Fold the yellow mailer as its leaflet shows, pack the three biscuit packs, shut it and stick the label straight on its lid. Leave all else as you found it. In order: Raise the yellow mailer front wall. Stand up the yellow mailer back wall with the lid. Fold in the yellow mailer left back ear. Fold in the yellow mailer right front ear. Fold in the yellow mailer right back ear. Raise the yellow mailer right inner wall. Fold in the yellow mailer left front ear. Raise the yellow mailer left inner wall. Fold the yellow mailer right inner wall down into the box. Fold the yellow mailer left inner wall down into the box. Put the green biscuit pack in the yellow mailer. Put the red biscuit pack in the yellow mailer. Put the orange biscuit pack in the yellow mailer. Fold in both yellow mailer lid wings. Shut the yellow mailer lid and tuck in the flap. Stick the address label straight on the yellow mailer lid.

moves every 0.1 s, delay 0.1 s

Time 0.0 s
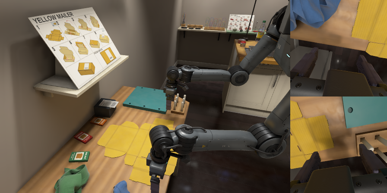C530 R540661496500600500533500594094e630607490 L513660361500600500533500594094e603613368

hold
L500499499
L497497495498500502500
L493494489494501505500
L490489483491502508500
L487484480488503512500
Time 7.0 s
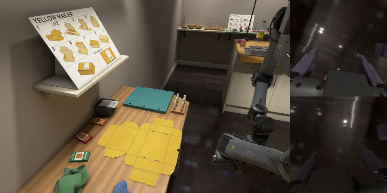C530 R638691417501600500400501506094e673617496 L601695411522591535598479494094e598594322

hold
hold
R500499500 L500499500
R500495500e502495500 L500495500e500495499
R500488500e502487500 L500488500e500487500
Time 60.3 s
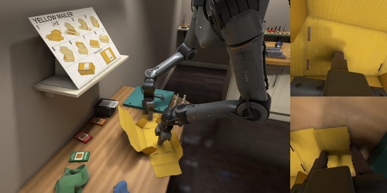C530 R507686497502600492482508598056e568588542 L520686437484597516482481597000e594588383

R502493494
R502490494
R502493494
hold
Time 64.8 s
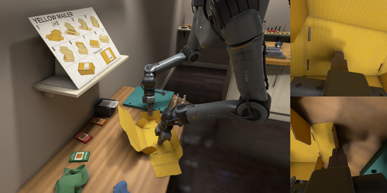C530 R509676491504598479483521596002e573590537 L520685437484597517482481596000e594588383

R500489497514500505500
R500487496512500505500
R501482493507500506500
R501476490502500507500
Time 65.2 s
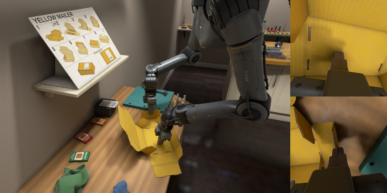C530 R509671488499600498482501598002e575591534 L520686437484597517482480596000e594588383

R502475484500500507500
R503478478499500506500
R504483473499500505500
R504488470
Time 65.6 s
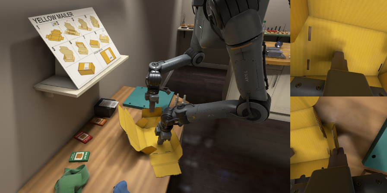C530 R511661480493600500483499599002e579593529 L520686437484597517482481596000e594588383

R505495469498499503500
R505500470
R504505475498499501500
R503506481
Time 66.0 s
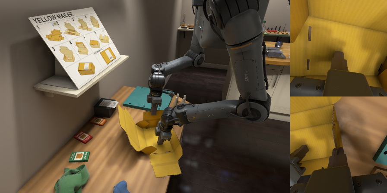C530 R513660468492600500483498599002e575593526 L520686437484597517482481597000e594588383

R499499501
R496495520496499501500
R493498536e509495519
R492505541500500501500
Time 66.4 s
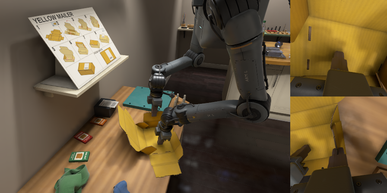C530 R512660470492600499483500598002e578593527 L520686437484597517482481596000e594588383

R494507529
hold
hold
hold
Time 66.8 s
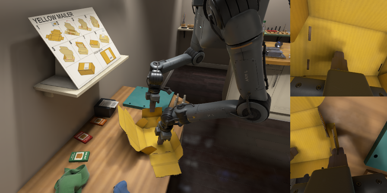C530 R510662481492600499483500598002e578592533 L520686437484597517482480596000e594588383

hold
hold
R499499502500500500528
hold
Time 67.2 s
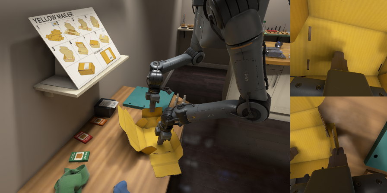C530 R510662481492600498483500598002e578592533 L520686437484597517482480596000e594588383

hold
R500499501
hold
hold
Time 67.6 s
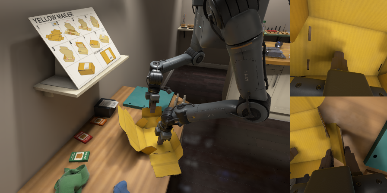C530 R510661481491600498483500598030e579592533 L520686437484597517482480596000e594588383

R501495500
R501484500
R502477501500499500504 L500507500
R502477501 L500500500
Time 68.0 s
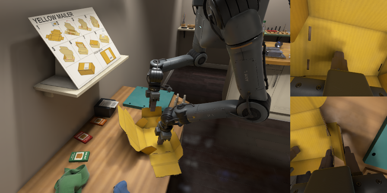C530 R510656481491600498482500598030e581593528 L520686437484597517482481596000e594588383

R502487492498501500493e518501474 L500490500
R502503471493503501500e503498513 L500476500
R504516458490503501474e484497538 L502468495500505503500
R505524456491502501500e475495539 L505467484499516508500
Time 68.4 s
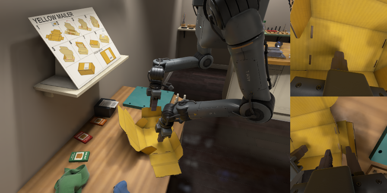C530 R512655470490599489485509598027e585594523 L520676437482597517486480597000e597586379

R509531459492500501473e475495530 L510469475498525512500
R512537466493498500500e478497519 L515473474498528513500
R510533478495497500500 L519478477499528513500
R504517490 L523483478499529512500
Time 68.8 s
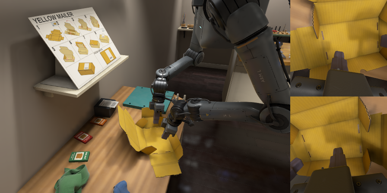C530 R516668456490598481484518597000e577592530 L525665427473594522522484596000e600580361

L526489480499529511500
L528495483499529511500
L529500485500529510500
L530505487500529510500
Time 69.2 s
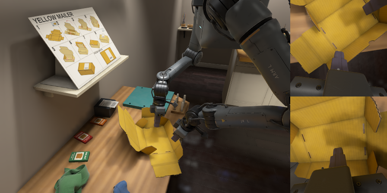C530 R516670455490597479483519597000e575592531 L539661418470589535568494573000e598564335

L528509489500529510500
L527511491501529509500
L524514493501528508500
L522517496501527508500
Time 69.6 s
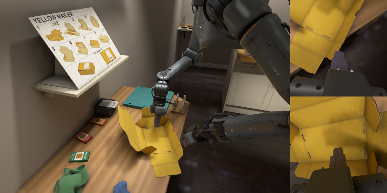C530 R516670455490597479483519597000e575592531 L551666414476584548593506536000e591559326

L516515498501521506500
L507508499501510502500
L501502499
hold
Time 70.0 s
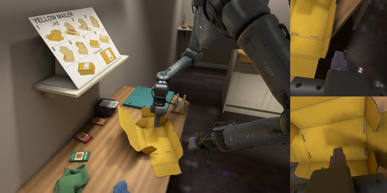C530 R516670455490597479483519597000e575592531 L555670413482583553598510517000e588560325

L500500500
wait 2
R501501499
R501501498
hold
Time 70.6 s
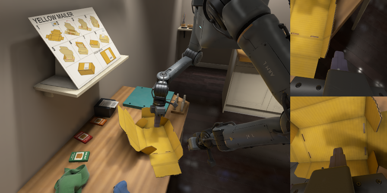C530 R516670454490597479483519597000e575592531 L555670413482583553598510518000e588560325

hold
hold
R500511500
R501523501 L499504500
R501527501 L494522501
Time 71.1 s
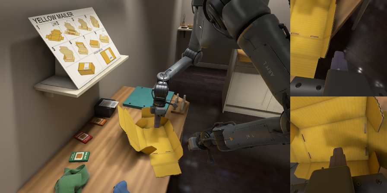C530 R516674454490597479483519597000e574592531 L555670413482583553598510518000e588560325

R500526501 L488537502
R500525501 L481525500500501500500
R501523500 L476504496
R500514499 L476493494
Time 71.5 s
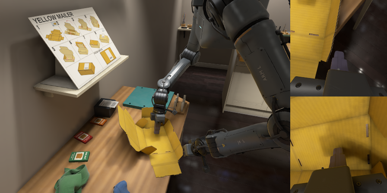C530 R517684455490597480483519597000e571592530 L550681414482582554598510517000e585567330

L478489496
R500509499500501501500 L479489500
L480490505
L480492510
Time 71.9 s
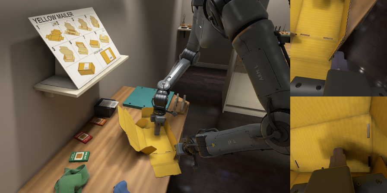C530 R517686455490597480483519597000e571592529 L539677413482583553598510517000e580567328

L480496513
L483499516
L486502519
L492505521
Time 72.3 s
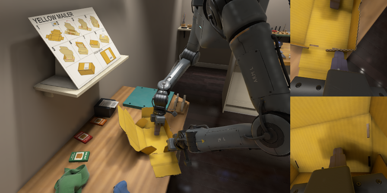C530 R517686455490597480483519597000e571592529 L531675420482583553598510517000e577572332

L496506522
L501507519
L504507517
L508507513
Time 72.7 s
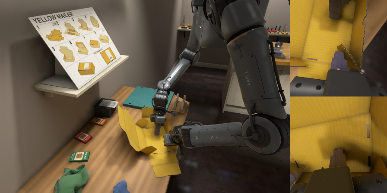C530 R517686455490597480483519597000e571592529 L529678428482583554598510517000e576577338

L508504507
L503490486
L501477467
L507479464
